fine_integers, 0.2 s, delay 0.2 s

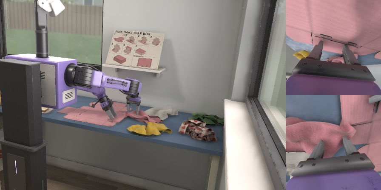R 608 -322 32, 0 1 -100, -5 100 1, 60. L 480 -224 24, 10 -53 -84, 98 19 -1, 64. Base. Camera -1036 -935 629, 92 30 -25, 33 -94 7
60827,-32209,3180,-785,31375,199,5999,47956,-22405,2355,16884,20557,-5022,6394,0,0,0

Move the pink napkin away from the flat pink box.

61007,-32333,1736,-785,31460,38,5999,47991,-22317,547,17019,20692,-4799,6400,-3,0,2
